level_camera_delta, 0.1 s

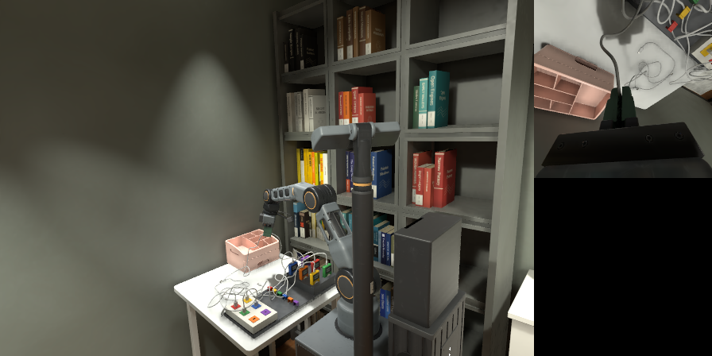R -31 527 1388, -19 98 2, -12 0 -99, 3. Base. Camera 762, -1 18 98, 100 6 0

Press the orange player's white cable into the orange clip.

R503457489500496496499 B500500500
